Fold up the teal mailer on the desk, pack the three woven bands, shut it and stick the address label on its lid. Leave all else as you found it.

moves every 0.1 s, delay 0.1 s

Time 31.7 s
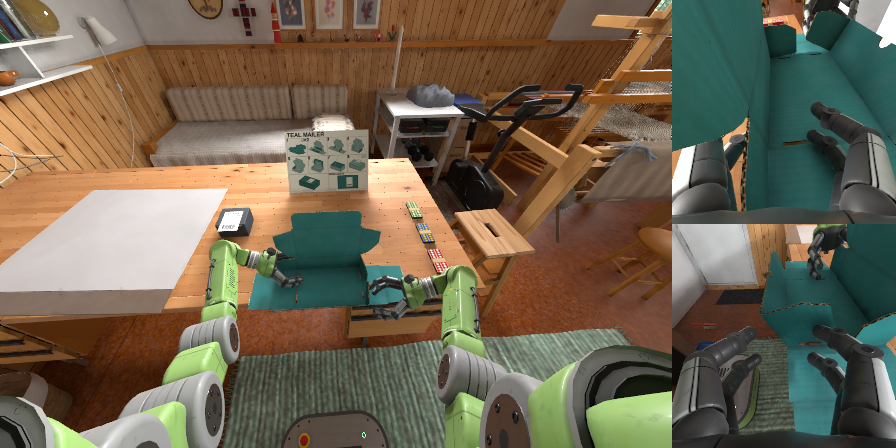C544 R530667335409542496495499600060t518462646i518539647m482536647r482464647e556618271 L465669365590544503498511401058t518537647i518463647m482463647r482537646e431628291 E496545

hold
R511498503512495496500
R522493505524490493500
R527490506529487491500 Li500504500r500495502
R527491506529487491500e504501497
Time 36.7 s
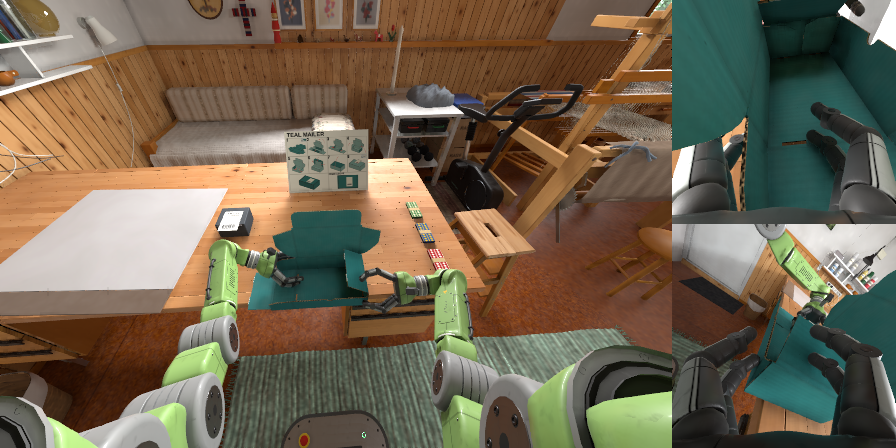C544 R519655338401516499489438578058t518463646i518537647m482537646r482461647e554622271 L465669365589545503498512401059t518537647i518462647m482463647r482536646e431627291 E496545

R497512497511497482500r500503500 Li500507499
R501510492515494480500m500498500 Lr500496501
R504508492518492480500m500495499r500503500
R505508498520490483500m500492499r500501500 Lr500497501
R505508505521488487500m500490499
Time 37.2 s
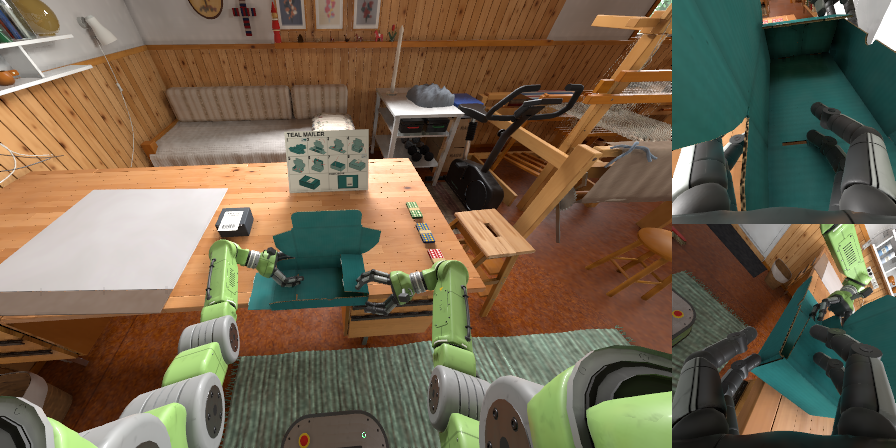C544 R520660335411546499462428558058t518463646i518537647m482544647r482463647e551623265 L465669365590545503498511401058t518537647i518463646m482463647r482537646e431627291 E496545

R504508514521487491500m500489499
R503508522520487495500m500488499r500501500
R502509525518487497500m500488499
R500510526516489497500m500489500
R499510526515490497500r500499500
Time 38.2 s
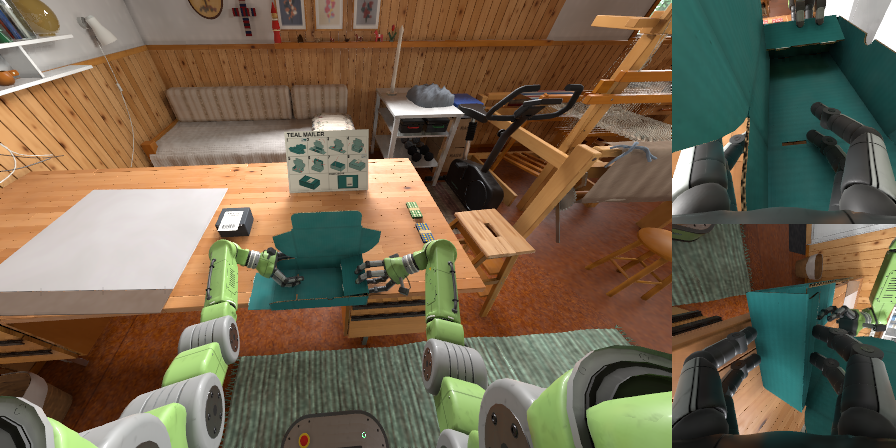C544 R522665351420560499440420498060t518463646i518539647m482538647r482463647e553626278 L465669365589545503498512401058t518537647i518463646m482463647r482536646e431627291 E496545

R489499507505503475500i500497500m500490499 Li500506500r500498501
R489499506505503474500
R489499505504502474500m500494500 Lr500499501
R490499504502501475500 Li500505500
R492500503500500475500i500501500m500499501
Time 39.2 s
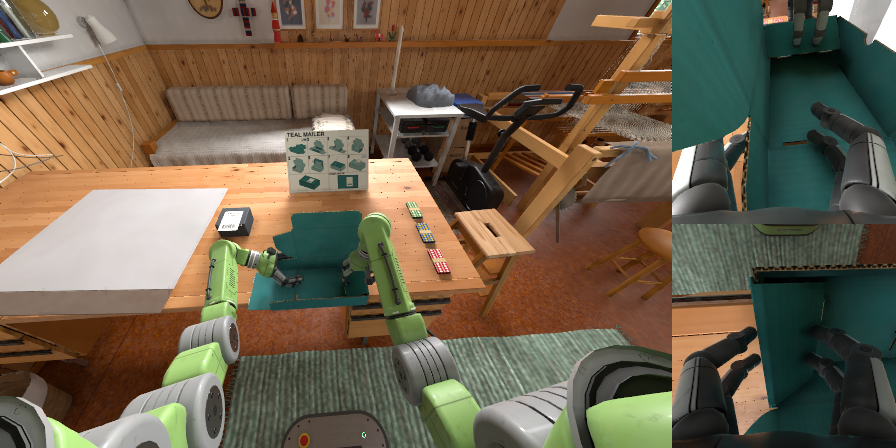C544 R517663354493600506400494494058t518463646i518537647m482533647r482463647e539622278 L465669365590544503498512401057t518537647i518464647m482463647r482537646e431627291 E496545

R500503501m500503500
R500503501
Rt500503500m500497500r500503500 Li500503500
R501504502502500500500t500505500m500495500r500505500
R503506503504500501500m500495500r500505500
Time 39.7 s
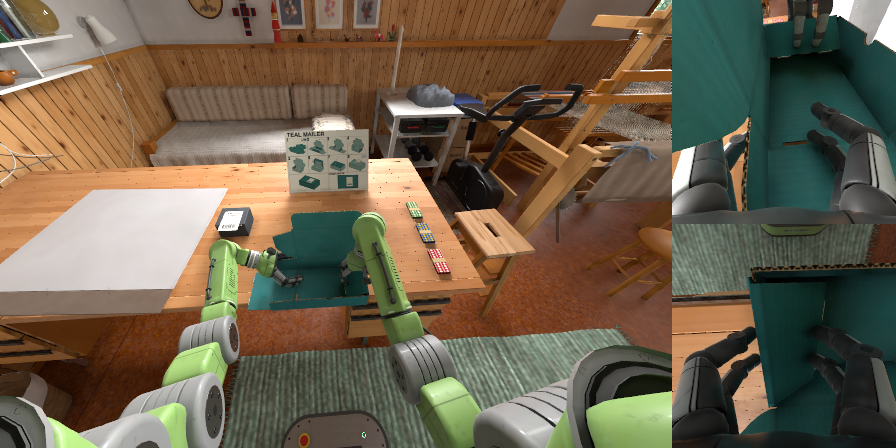C544 R516663354495600506400496495057t518464646i518538647m482535647r482464647e537621278 L465669365590544503498511401057t518537647i518464647m482463647r482537646e431627291 E496545

R505507504505500501500t500505500m500500499r500505500 Lr500498502
R506507504506500501500t500507500m500501500r500507500
R506507504506501501500t500511500r500511500
R505507504506501501500t500504499i500489499m500490499r500508498
R504506503505500501500m500489498 Li500503499r500499501
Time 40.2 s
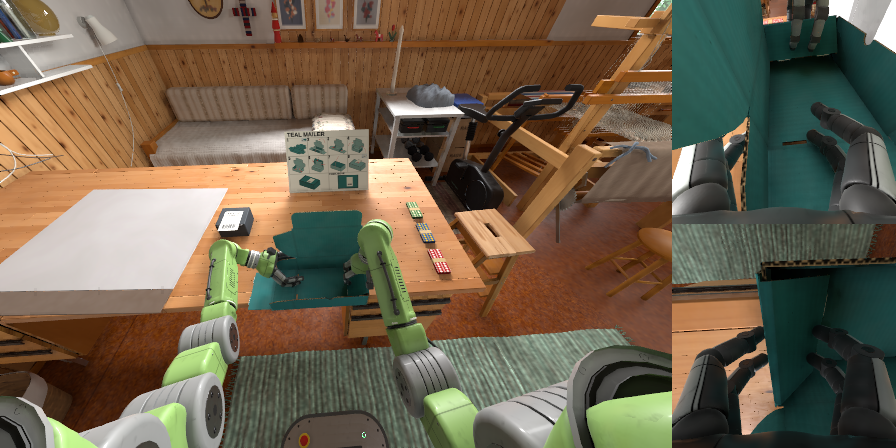C544 R519665355493598516400494495048t518476646i518540647m482535647r482475647e539625274 L465669365590544503498512401058t518537647i518463647m482463647r482537647e431627291 E496545

R504506502504500502500t500503499i500485498m500485498r500506498
R504505501504500502500
R504504501504501502500 Lr500499501
R503504500503501501500t500503500i500492499m500492499r500504500
R503503501503500500500t500503499i500493499m500492498
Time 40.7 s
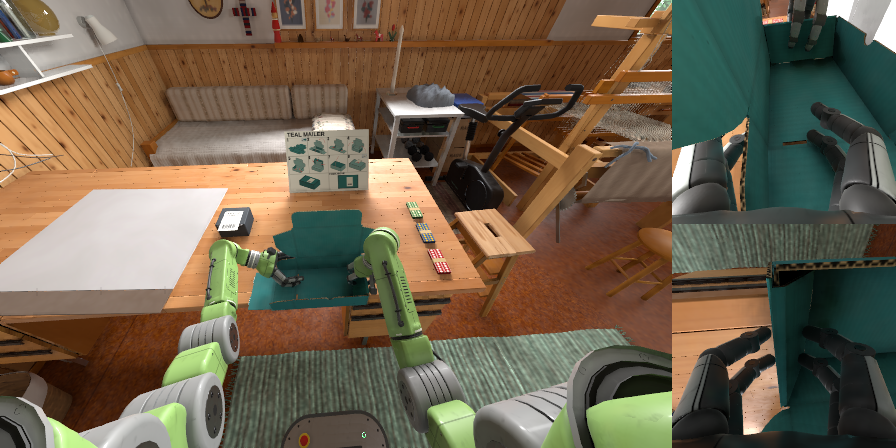C544 R521667356490597524401491495033t518479645i518528645m482524646r482482645e541629269 L465669365590544503498511401058t518537647i518463646m482463647r482537647e431627291 E496545

R503502501503500500500t500504499i500492499m500491498r500504499
R503501501t500505499i500491498m500490497r500506498 Li500504500
R502501501501500500500t500505499i500491498m500490497r500506498 Lr500499501
Rt500505500i500490498m500488497r500507499
Rt500505499i500489497m500487496r500508498
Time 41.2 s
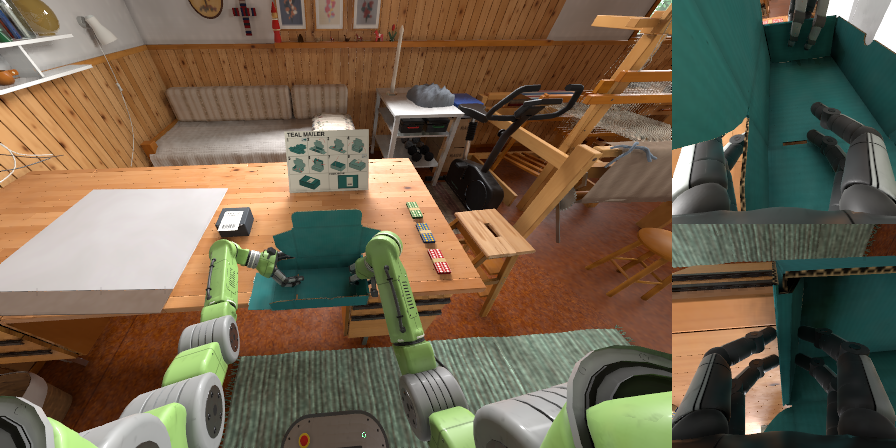C544 R521667356490596527401491494020t518486644i518522645m482519645r482487643e542630267 L465669365590544503498511401058t518537647i518463647m482463647r482537647e431627291 E496545

Ri500488496m500486495r500509497
Rt500505498i500487496m500485495r500510496
Rt500506497i500485495m500484494r500511495
Rt500507497i500484495m500483493r500512495
Ri500483494m500481493r500513494
Rt500508497i500482494m500480492r500515494
Rt500509496i500481493m500479491r500516493
Rt500510496i500480492m500478491r500517492
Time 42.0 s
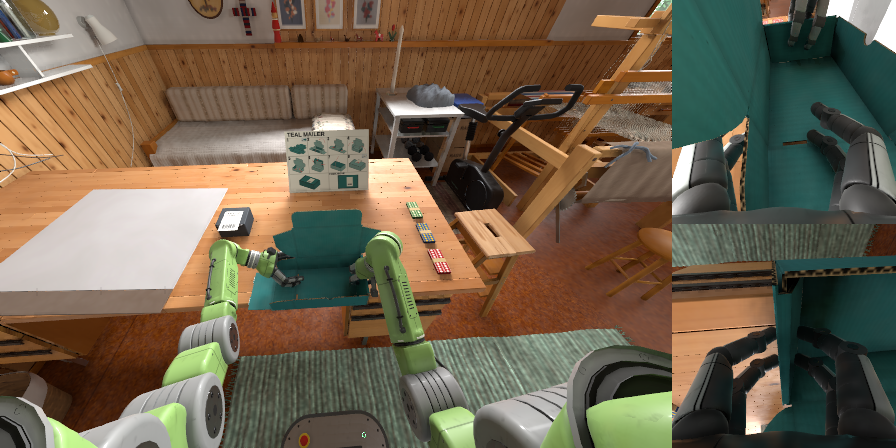C544 R521667356490596527401491494017t518487644i518521645m482518645r482488644e542630267 L465669365590544503498511401058t518537647i518463647m482463647r482537647e431627291 E496545

Rt500511495i500479491m500477490r500518491
Ri500478491m500476489r500519491
Rt500512494i500477490m500475488r500520489
R502501501t500513494i500476490m500474488r500521489
Ri500475489m500473487r500522488
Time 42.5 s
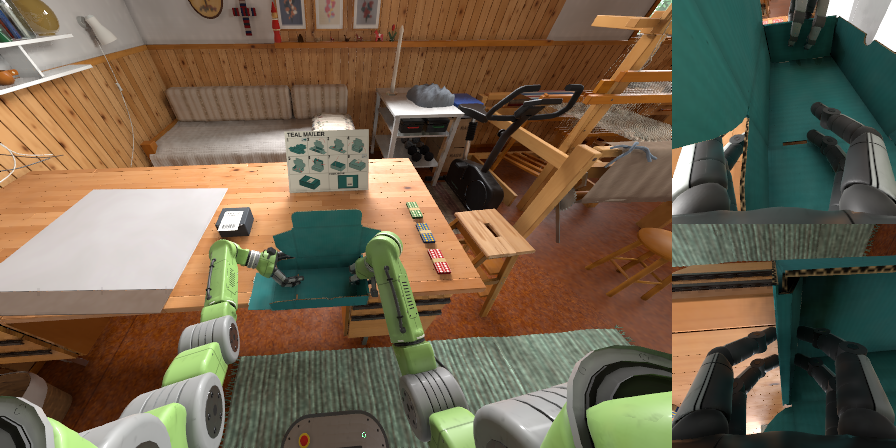C544 R521667356490596527401491494016t518488644i518520645m482518645r482488644e542630267 L465669365590544503498511401058t518537647i518463647m482463647r482537647e431627291 E496545

Rt500514493i500474488m500472486r500523488
Rt500514493i500475488m500472486r500524487 Li500504500
Rt500515492r500524486
Rt500516492i500478489m500474487r500526485
Rt500517492i500476489m500473487r500527485
Rt500518491i500475487m500472485r500528484
Rm500471484 Lr500499500
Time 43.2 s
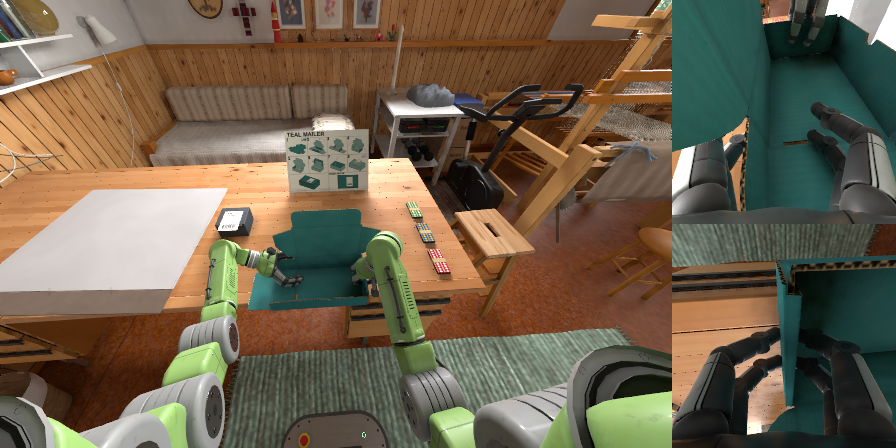C544 R522667356490596527401491494003t518492643i518511643m482512644r482492643e541630266 L465669365590544503498511401058t518537647i518463647m482463647r482537647e431627291 E496545

Ri500474485 Li500504499
R499500501
hold
R498500501 Lr500498502
Li500504500
hold
R499501501
R498502501500500498500t500515492i500478488m500476488r500524486
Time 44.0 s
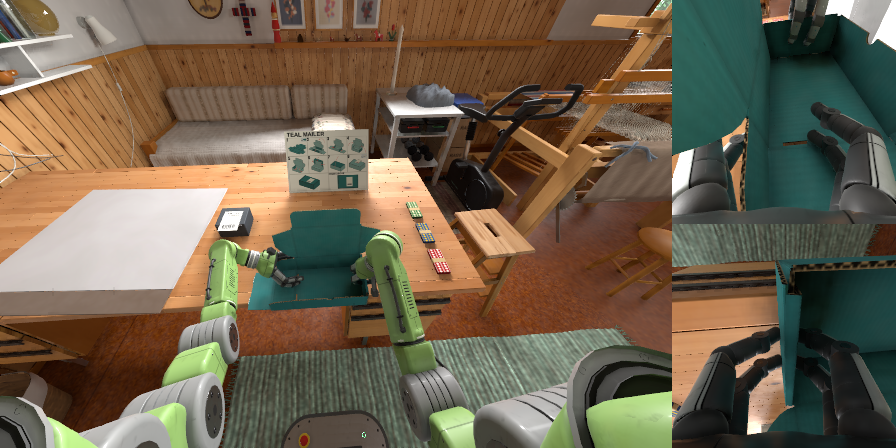C544 R521666356490596527401491494003t518491643i518511643m482511644r482492643e541630267 L465669365590544503498511401058t518537647i518463646m482463647r482537646e431627291 E496545

R497503501500500492500t500512494i500481490m500479490r500521488
R496505501501500488500t500511495i500483492m500482492r500519490
R496506500501500485500t500510495i500485493m500484493r500518491
R496507500501500485500t500510495i500487493m500486494r500518491
R496509500500500485500t500509495i500487494m500488495r500518491
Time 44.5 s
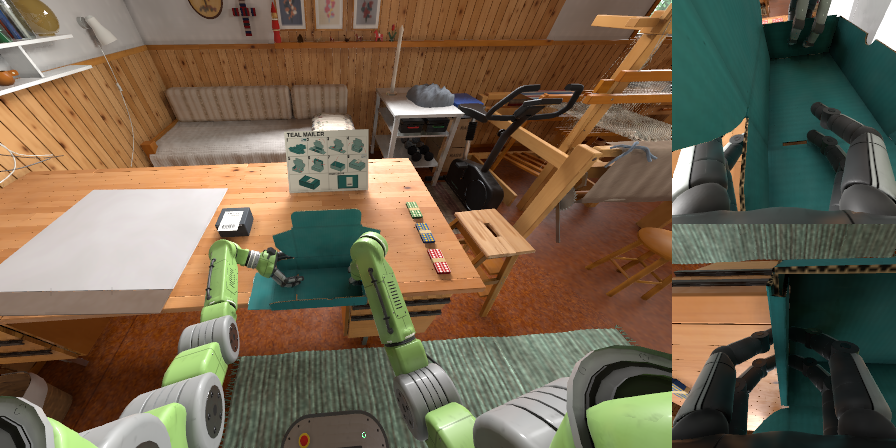C544 R521667356507595529401509495004t518491644i518511643m482510644r482490644e539630268 L465669365589545503498512401059t518537647i518462647m482463647r482537646e431627291 E496545

R496510500500500487500t500509496i500489495m500490496r500518491 Li500505500
R497509500500500492500i500490496m500491497r500518491
R498509500499499497500m500493498 Lr500499502
Li500506500
Ri500492497m500495499
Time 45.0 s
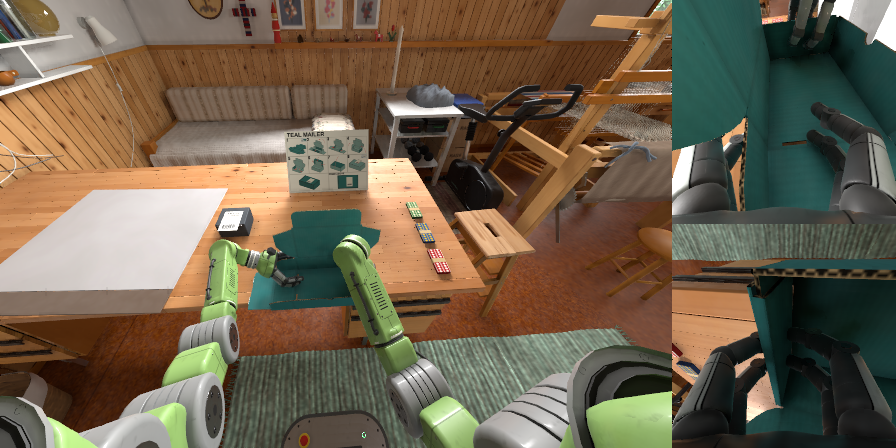C544 R521667356521593530403524495004t518490644i518510641m482508643r482488645e536630269 L465669365589545503498512401059t518537647i518462647m482463647r482537647e431627292 E496545

Rt500511495i500490497m500493498r500523488
R499509500499500498500t500513494i500487495m500490497r500526486 Lr500500501
R498510500499500497500t500513493i500486494m500489496r500527485 Li500506499
R498511500499499496500
R498512500499499495500t500513493r500526486
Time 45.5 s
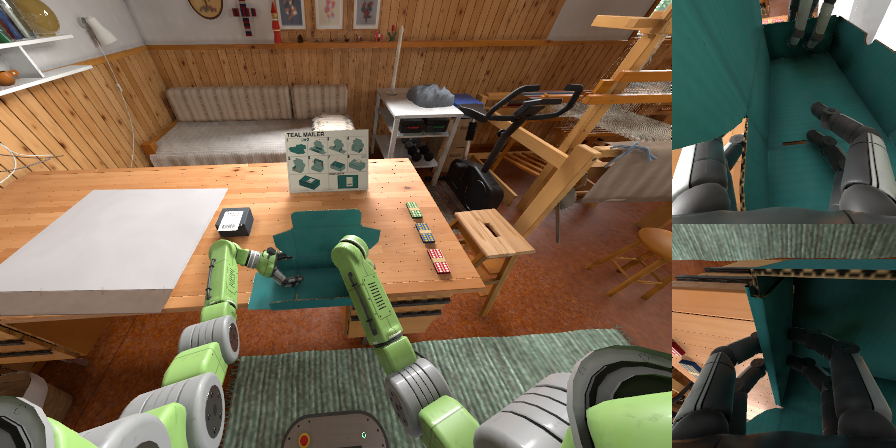C544 R521667356524592530403526496004t518490644i518510641m482508643r482488645e535630269 L465669365589545503498512401059t518537647i518462647m482463647r482537647e431627292 E496545

R498512500499499495500m500490497r500525487 Li500507499
R498513500499499495500t500513494m500483491r500523489
Lr500501501
hold
R499513500498499499500
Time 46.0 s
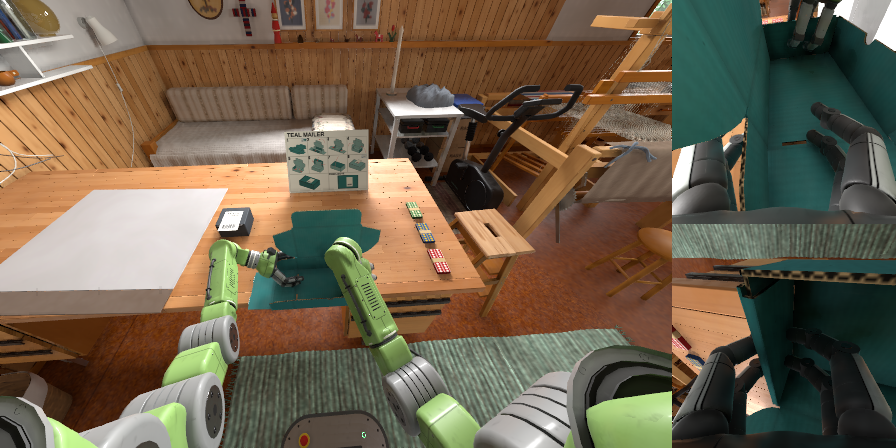C544 R521668356529591531405532496004t518489645i518509641m482507642r482486645e534630270 L465669365589545503498512401059t518537647i518462647m482463647r482536646e431627292 E496545

hold
hold
hold
R499514500499499498500 Li500508499r500501502
R499516500499499497500
R499516500498499497500 Lr500502502
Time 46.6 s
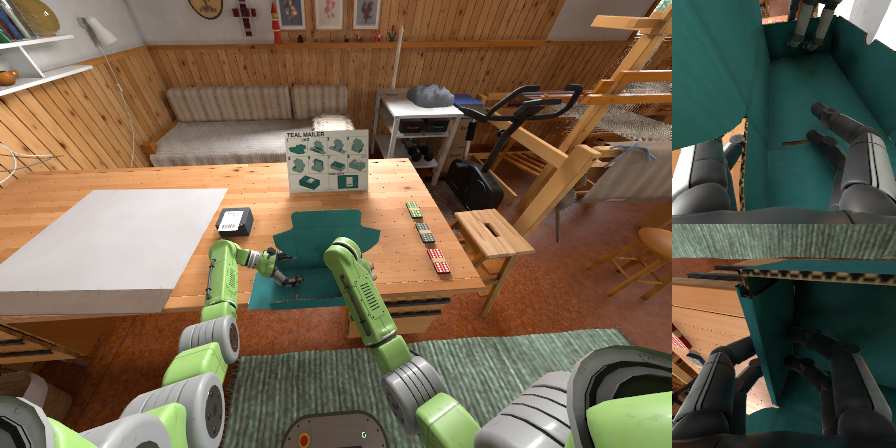C544 R520668356531590531406533496004t518489645i518509641m482506642r482486645e534630270 L465669365589545503498512401059t518537647i518462647m482463647r482536647e431627292 E496545

R499517500498499497500
R499518500498499497500
hold
R500518500 Li500509499r500503501
R500518500498499499500
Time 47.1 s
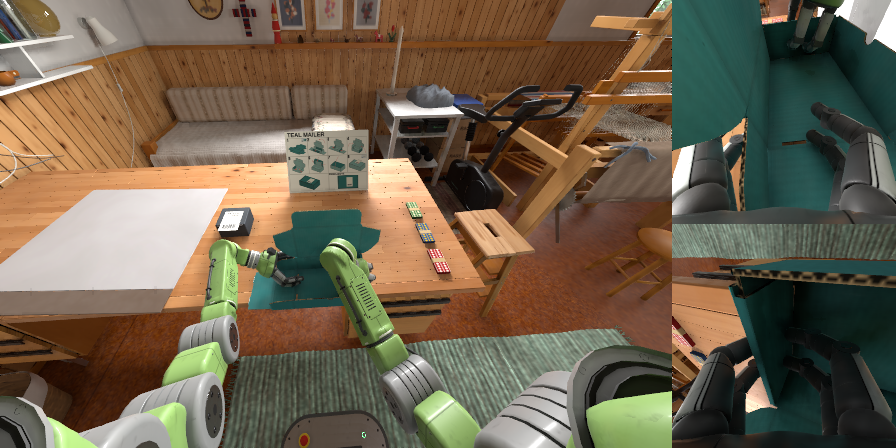C544 R520668357534589531407536496004t518488645i518509640m482505641r482485645e533630271 L465669365589545503498512401059t518537647i518462647m482463647r482536647e431627292 E496545

hold
Rt500516492i500486495m500485492r500529486
R501518500498499499500t500521489i500480491m500479488r500535481 Lr500503501
R500519500t500522488i500479490m500478487r500536480 Lr500504501
R500520500
R501521500498499498500 Li500510498
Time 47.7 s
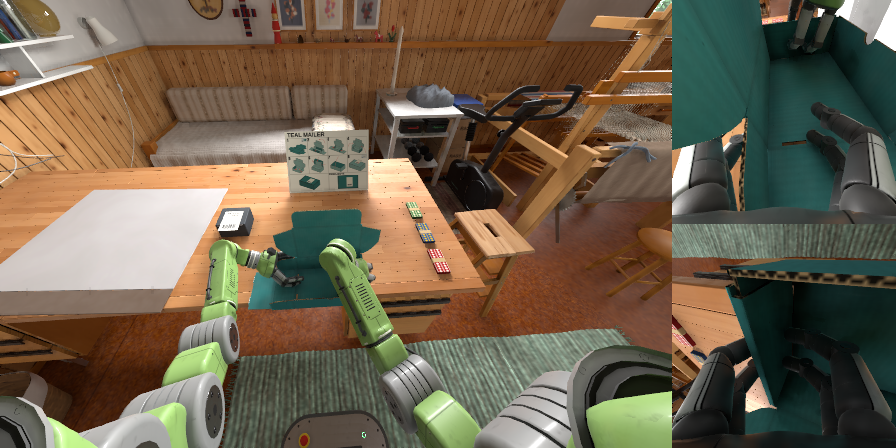C544 R520668357534589531407537496004t518488645i518508640m482505641r482484645e533630271 L465669365589545503498512401059t518537647i518462647m482463647r482536646e431627292 E496545

R501522500
R501523500
R501524500
Lr500505502
R501523500 Li500511499
hold
Rt500522489i500482493m500480489r500535481
Rt500518491i500486496m500485492r500531485 Lr500506502
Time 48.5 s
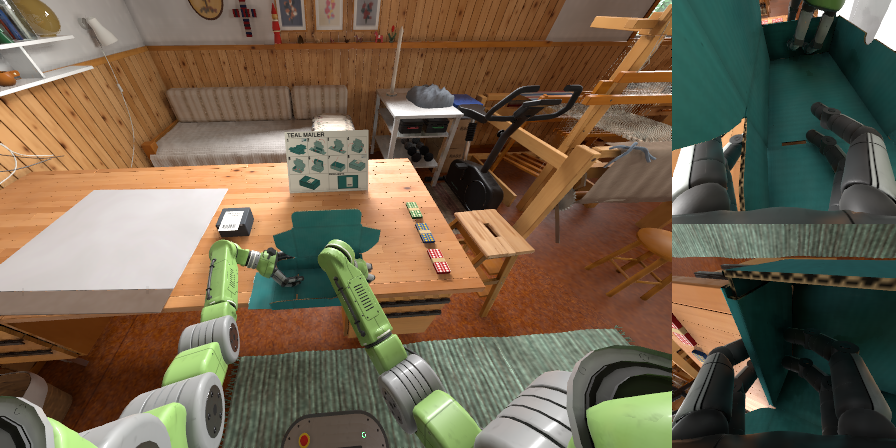C544 R520669357535588531408538497004t518487645i518507639m482504641r482484645e533630272 L465669365589545503498512401059t518537647i518462647m482463647r482536647e431627292 E496545

Rt500515493i500490498m500488495r500527488 Li500512499
R501524500t500514494i500492499m500491496r500525489
Rt500513494i500494499m500493497r500524490 Li500512498r500507501
Rt500512495i500495499m500494499r500523491
R501517500498499499500i500495499m500495499r500522491
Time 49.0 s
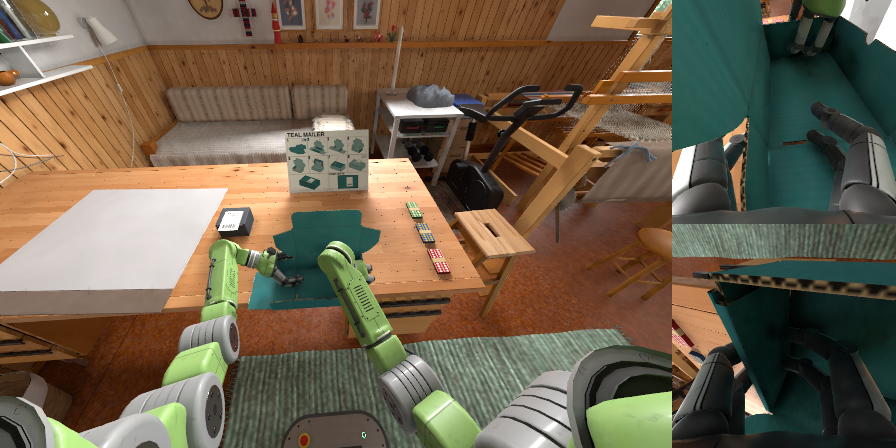C544 R520670357535588531408538496005t519486645i518507640m482503640r482483646e533630271 L465669365589545503498512401058t518537647i518464647m482463647r482537647e431627292 E496545

Rt500511496i500496500r500521492
R501515500m500495499
Rt500509497i500496499m500496499r500517494
R501511500498499503500t500504499i500498500m500498500r500508498 Li500509499
R501507500498499507500t500499500i500500499m500500499r500500501
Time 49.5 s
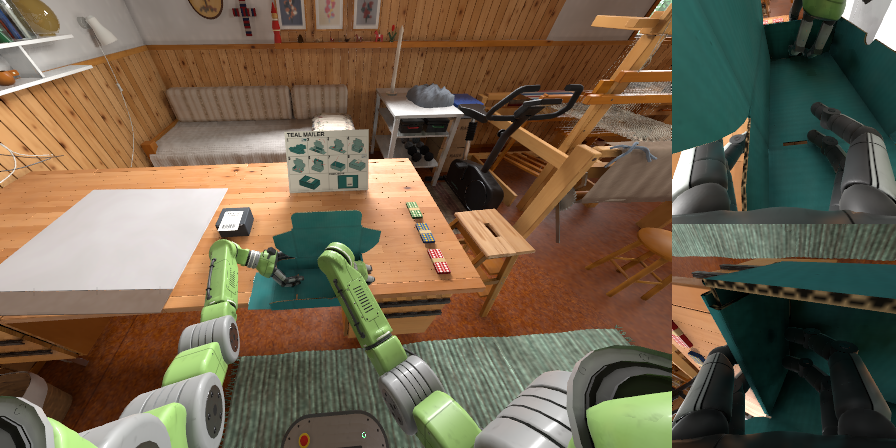C544 R520671356535588531408538496005t519487645i518508641m482504641r482483646e533631271 L465669365589545503498512401057t518537647i518464646m482463647r482538646e431627292 E496545

R501503500498500509500i500501500m500501500r500499500
R500500501498500510500t500498499i500502500m500502500r500498499 Li500507499
R500497501499500510500t500498499i500503500m500503500r500498499 Li500506499r500504502
R500495501500500509500t500496500i500506501m500506501r500496500 Li500505499r500503502
R499497501499500508500t500488501i500515504m500517504r500490501 Li500504499
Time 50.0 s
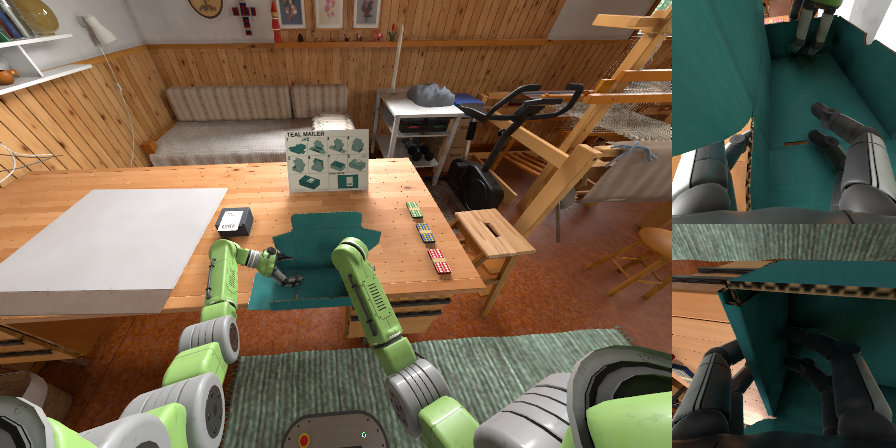C544 R520670356520594529403522495011t519483645i518510641m482506641r482480646e536630269 L465669365590544503498512401055t518537647i518466646m482463647r482539646e431627291 E496545

R498499502499500508500t500486501i500517504m500520505r500489500
R497500502499500507500t500490501i500514504m500517504r500492500 Li500504499r500503502
R497501502500500506500i500508502m500511502
R498505502500500504500i500505501 Li500503500
R499510501
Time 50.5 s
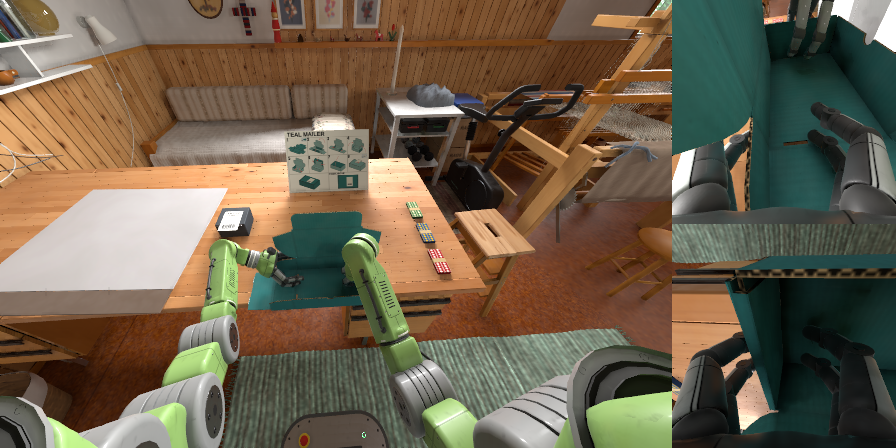C544 R518669357508595529401510494043t519469647i518529646m482529646r482469646e537630268 L465669365589545503498512401056t518537647i518465646m482463647r482538647e431627291 E496545

R500513501 Li500502500r500503502
R500514501m500501500 Lt500501500i500501499m500499500r500504501
R501513500499500500500 L499507498501499500500t500502500i500500499m500498500r500505501
Ri500503502 L497499500499498499500i500500499r500506501
Ri500504503 L492494502497494498500r500508501
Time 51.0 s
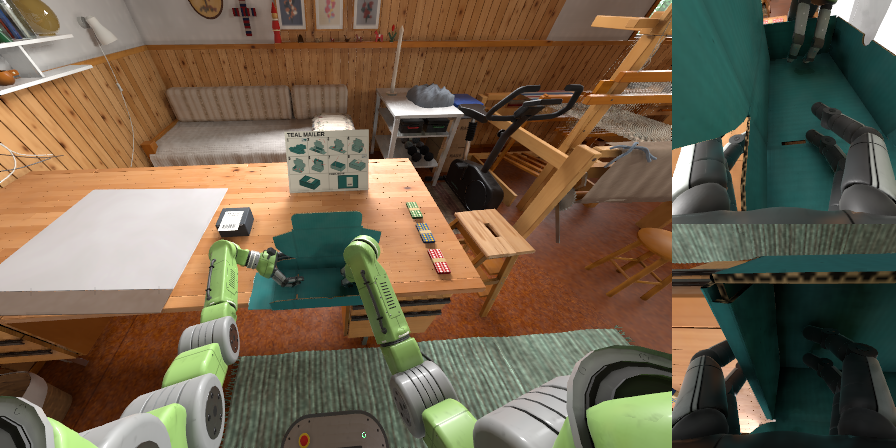C544 R518671357505596528400507494043t519469647i518528644m482530646r482469646e538631269 L465669364590544503499510401060t518538647i518463646m482462647r482536647e431627291 E496545

Ri500505504 L487491502496490497500r500505500
R503510499i500506505 L481496500494487497500i500498501r500499499
Ri500507505 L476502500494485498500r500497499
Ri500508505 L472506498495490499500r500497499
Ri500509505 L472506494498497500500i500499500
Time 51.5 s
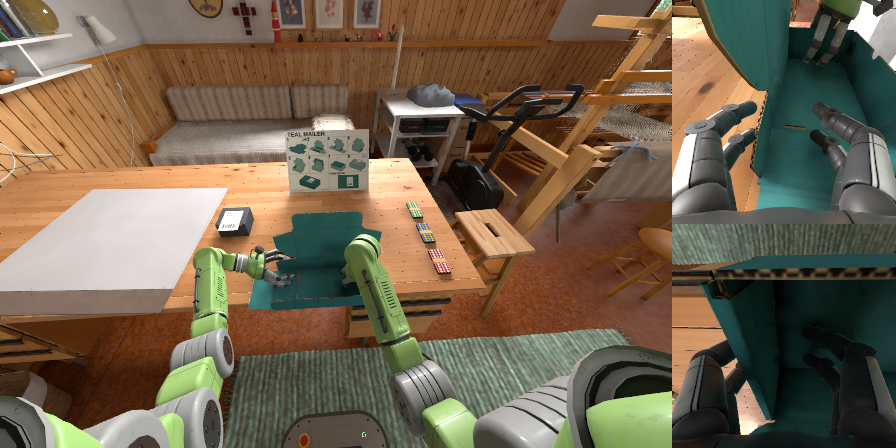C544 R518671357505596528400507494042t519469647i518527645m482531646r482469646e538630268 L456666365589542518519501402061t518539647i518462647m482461647r482541647e429630284 E496545

Ri500510505 L480504487500504500500
L491503478500508500500
Ri500511504 L503502474500509500500
Ri500512504 L512502475500507500500
Ri500513504 L520502479499503500500i500503500
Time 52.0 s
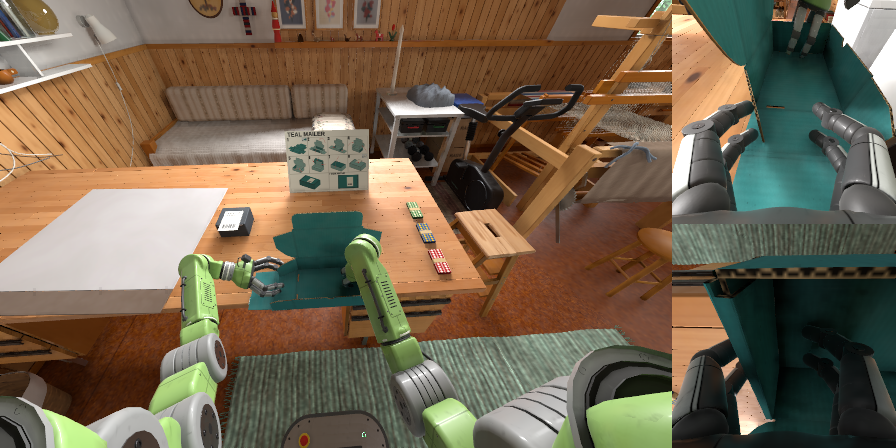C544 R518671357505596527400507494042t519469647i518527646m482531646r482469646e539630269 L450667355590542510511500401065t518539647i518458647m482461647r482539647e427630282 E496545

Ri500514504 L525502484499499500500i500504500
L529502491500496500500
Ri500515504 L531502497500493500500i500505500
L531502504500490500500
Ri500516504 L530502509500488499500i500503500
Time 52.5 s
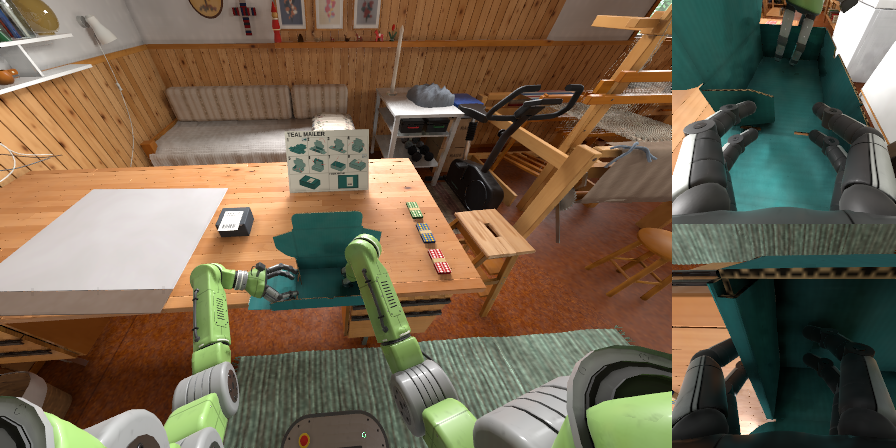C544 R518671357505596527400507494043t519469647i518528646m482531646r482469646e538630269 L463667349589543516517500402062t518539647i518461647m482461647r482539647e435636270 E496545

L527502515500487499500
Ri500517504 L522502519500488499500t500501500i500499500m500499500r500501500
L502502509500500500500t500502500i500497500m500498500r500502500
Ri500518504 L477502492500515500500i500496500
L460501483500520500500i500495500m500499500r500501500
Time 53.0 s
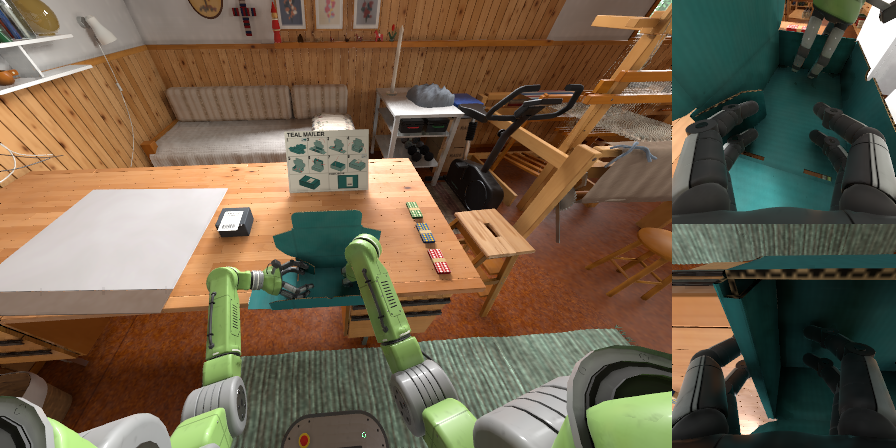C544 R518671357505596528400507494044t519469647i518530646m482531646r482469646e538630269 L470667354587542525527500404061t518540647i518463646m482460647r482540647e439639265 E496545

L454502482500518500500t500498500i500501500m500502500r500498500
Ri500518504 L450501485501512500500t500492500i500509500m500508500r500492500
L447500487501506500500t500488500i500512500m500512500r500488500
Ri500519504 L453500484504504501500t500488500i500512500m500512500r500488500
L462501478509504502500t500498500i500503500m500503500r500497500
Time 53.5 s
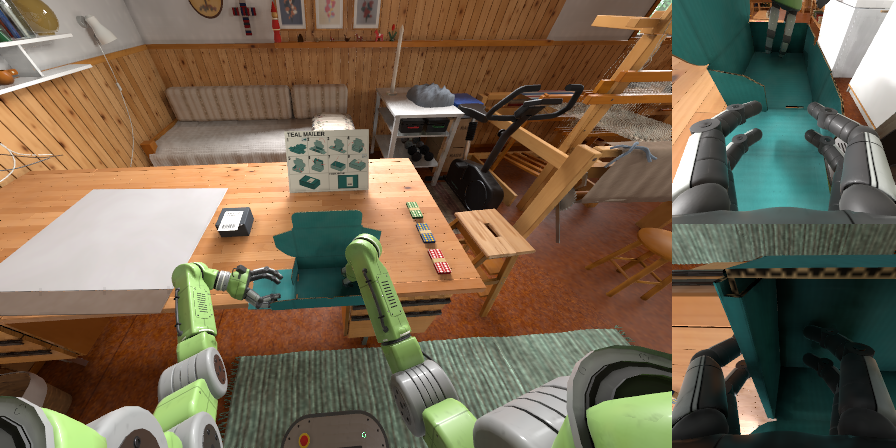C544 R518671357505596528400507494044t519469647i518529646m482531646r482469646e538630269 L446667345591541506506501400046t518531647i518469647m482468647r482532647e428632275 E496545

Ri500520503 L477503467513505502500t500489497i500515496m500515496r500485496
L489504458515506502500t500496500i500503500m500504500r500496500
Ri500521503 L499506454517507502500t500493498i500509498m500509498r500491498
L506507455518507502500t500485495i500520493m500520493r500480493
Ri500522503e500504497 L516508465515506501500t500502501i500497501m500498501r500502501e520486471
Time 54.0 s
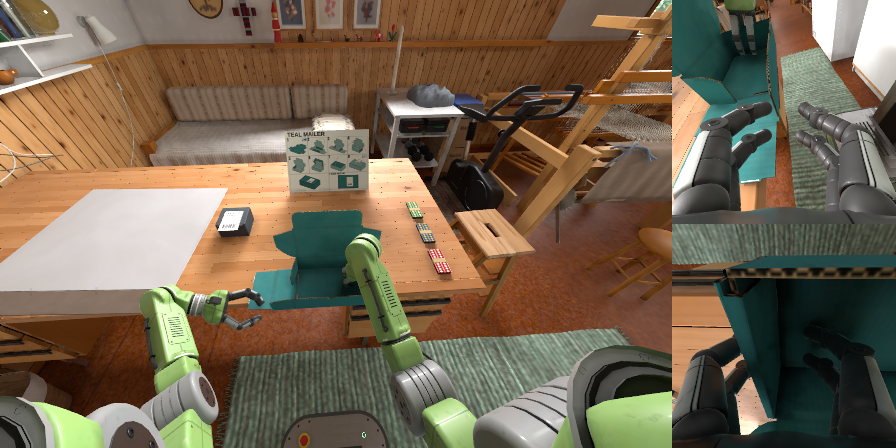C544 R518671357505596528400507494044t519469647i518530646m482531646r482469646e538630269 L437668325590542510497528404024t518521645i518481645m482480645r482520645e428628264 E496545

L528508481508504500500e521495478
L532508499e517501488
Ri500522503e500503497 L527507514500501500500e509507498
L518503523497500500500
L510499527491497499500
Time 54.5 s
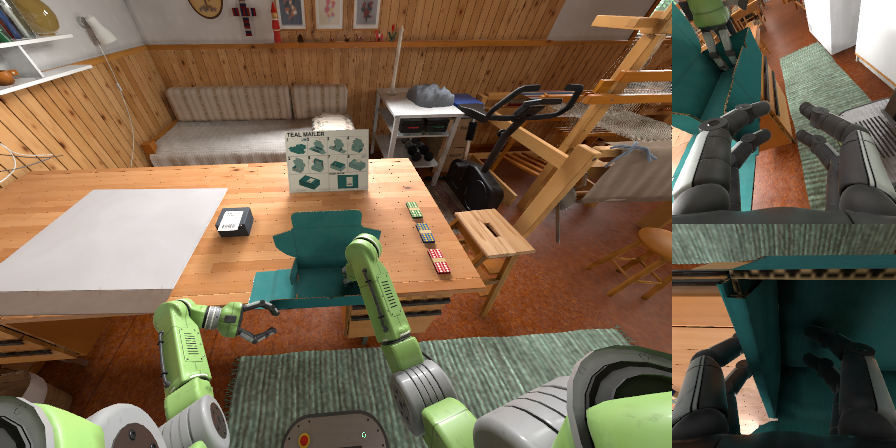C544 R518670357505596528400507494045t519469647i518530646m482531646r482469646e538630269 L450670321590542510492537408032t518524647i518477646m482477646r482524646e437627254 E496545

L508497526485494498500
L511496522479493498500m500498500
Ri500523502 L516495517478493498500
L521496511482493499500i500498501m500499500
L526498507488495499500
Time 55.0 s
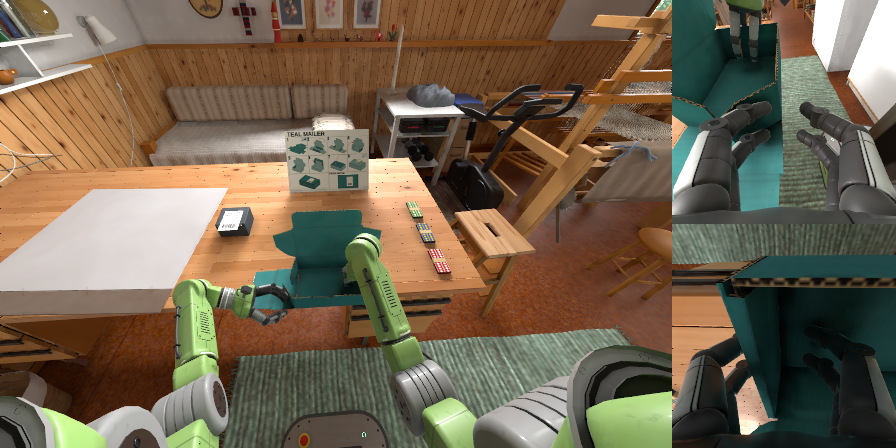C544 R519670357505596528400507494045t519469647i518530646m482531646r482469646e538630269 L457667332591542505503507400030t518525647i518479645m482475646r482524646e435625262 E496545

L529500506i500495502
Ri500524503 L530502506
L530502506
L514501503t500505500i500494500m500495500r500506500
L487502496t500511500i500487499m500489500r500512500
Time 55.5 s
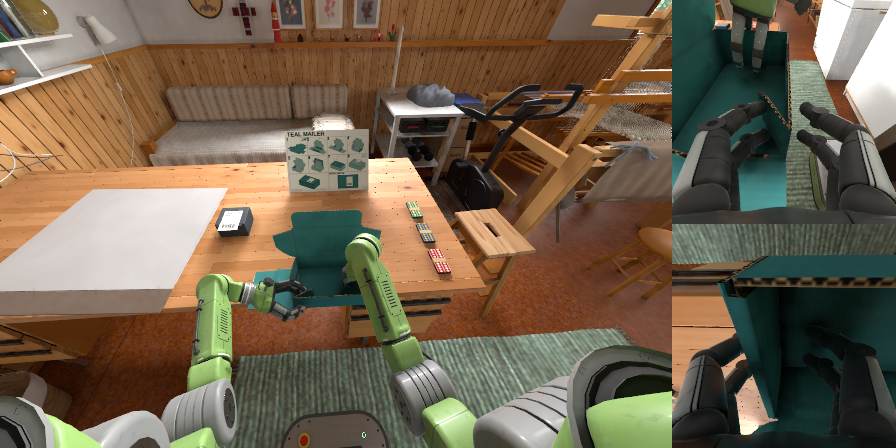C544 R518671357505596528400507494046t519469647i518531646m482531646r482469646e538630269 L471666334591542505506499400035t518525647i518473647m482475646r482524646e439626261 E496545

L467502492t500511500i500485499m500489500r500512500
L461502490i500488498
L469502493i500494499
L485502497i500502500
Ri500524502 L496502500i500506501
